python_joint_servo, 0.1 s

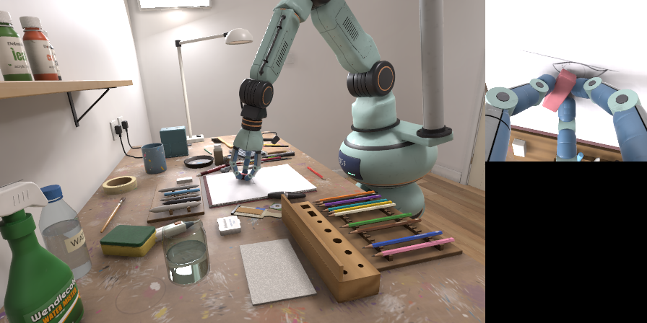R joints -18 28 110 -29 26 -27, 463 122 32, 19 -10 -98, 33 94 -3, 15, tips 0 -20 150, 11 7 148, -10 7 148. Torso joints 194. Base. Camera 591 906 328, -15 -94 -30, -98 18 -7
arm.servo_j([-0.321, 0.488, 1.920, -0.506, 0.456, -0.478])
arm.gripper.move(0.015)
arm.move_thumb(0.000, -0.020, 0.150)
arm.move_index(0.011, 0.007, 0.148)
arm.move_middle(-0.010, 0.007, 0.148)
torso.move(0.194)
base.move(0.000, 0.000, 0.000)

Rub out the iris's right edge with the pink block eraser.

arm.servo_j([-0.335, 0.482, 1.940, -0.526, 0.449, -0.443])
arm.gripper.move(0.000)
arm.move_thumb(0.000, -0.005, 0.144)
arm.move_index(0.005, -0.004, 0.143)
arm.move_middle(-0.004, -0.004, 0.142)
